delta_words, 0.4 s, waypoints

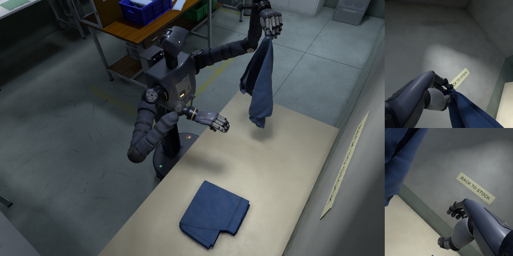R 74 955 780, 55 81 -19, 77 -58 -26, 61, tips 15 9 125, 21 85 126, 4 85 125, -12 85 122, -27 88 110. L 297 626 1014, 10 71 -70, -10 71 70, 0, tips 20 -46 122, 26 -58 127, 4 -49 123, -13 -47 122, -27 -49 109. Base. Camera 2147, -5 77 64, 100 7 0

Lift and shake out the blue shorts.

R away 1 tipaway 0 open 1t500499500i500501500m500501500r500501500l500500500 L up 1 away 1 tipleft 1t499476487i494522491m501505498r500499500l500500500 B500500500
